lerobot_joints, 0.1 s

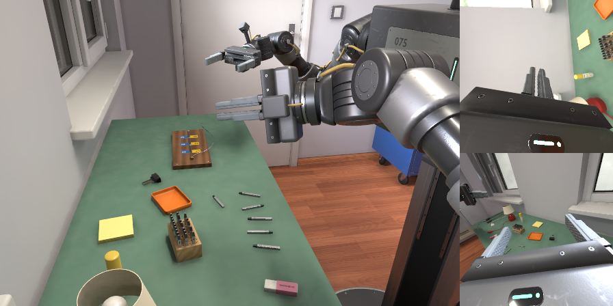R joints -20 48 60 128 -58 20 -107, 412 -446 297, 81 58 -7, 59 -81 4, 110. L joints 78 33 -63 133 -52 -55 15, 555 36 333, 78 -59 -21, -2 32 -95, 7. Torso joints 720. Camera 707 550 527, -27 -85 -45, -95 30 -1
{"right_j1.pos": -20.2, "right_j2.pos": 48.2, "right_j3.pos": 60.4, "right_j4.pos": 128.0, "right_j5.pos": -57.7, "right_j6.pos": 19.9, "right_j7.pos": -107.5, "right_grip.pos": 100, "left_j1.pos": 77.8, "left_j2.pos": 32.9, "left_j3.pos": -63.3, "left_j4.pos": 132.9, "left_j5.pos": -52.3, "left_j6.pos": -54.8, "left_j7.pos": 14.6, "left_grip.pos": 6, "t1.pos": 719.7}

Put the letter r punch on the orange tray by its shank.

{"right_j1.pos": -20.2, "right_j2.pos": 48.2, "right_j3.pos": 60.4, "right_j4.pos": 127.9, "right_j5.pos": -57.7, "right_j6.pos": 20.0, "right_j7.pos": -107.5, "right_grip.pos": 100, "left_j1.pos": 74.5, "left_j2.pos": 28.3, "left_j3.pos": -66.9, "left_j4.pos": 128.6, "left_j5.pos": -50.8, "left_j6.pos": -63.0, "left_j7.pos": 30.5, "left_grip.pos": 8, "t1.pos": 719.7}
